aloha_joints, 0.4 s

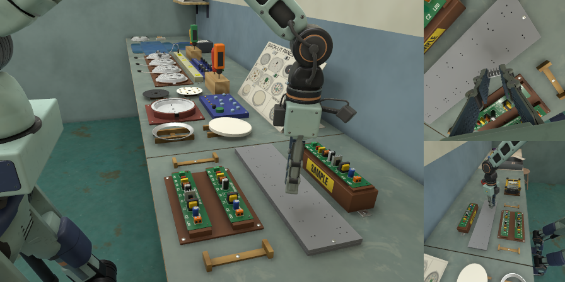R joints -5 49 -18 87 18 47 2, 590 -69 91, 0 0 -100, -37 -93 0, 23. Torso joints 400. Base. Camera 305 -591 467, 18 88 -45, 98 -20 0
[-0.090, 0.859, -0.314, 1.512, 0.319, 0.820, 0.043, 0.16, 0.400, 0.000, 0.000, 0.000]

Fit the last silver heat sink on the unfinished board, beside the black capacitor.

[0.003, 0.743, -0.104, 1.703, 0.101, 0.700, -0.630, 0.11, 0.400, 0.000, 0.000, 0.000]
